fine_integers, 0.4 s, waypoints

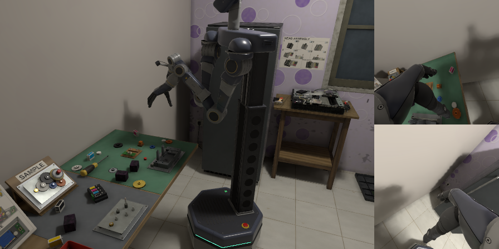R 323 -362 238, 10 1 -99, -15 -99 -2, 96, tips 15 -12 123, 21 106 124, 4 106 125, -13 107 122, -28 104 102. L 423 -57 225, 1 -7 -100, -98 20 -2, 96, tips 15 12 123, 21 -106 124, 4 -106 125, -13 -107 122, -28 -104 102. Base. Camera 595 1382 733, -20 -89 -40, -98 22 1
32339,-36185,23775,-31133,2348,-1626,9600,1493,-1201,12307,2112,10563,12425,394,10632,12533,-1255,10667,12163,-2815,10435,10224,42252,-5716,22490,19583,-24075,914,9600,1502,1195,12310,2112,-10563,12425,399,-10616,12531,-1257,-10691,12154,-2816,-10435,10223,0,0,0

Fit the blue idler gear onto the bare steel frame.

32350,-36197,23765,-31135,2352,-1632,9600,1492,-1200,12307,2113,10562,12425,393,10631,12533,-1256,10666,12164,-2815,10434,10224,42260,-5727,22482,19587,-24081,926,9600,1502,1195,12310,2112,-10562,12425,399,-10616,12531,-1257,-10691,12154,-2816,-10435,10223,4039,5915,-1980
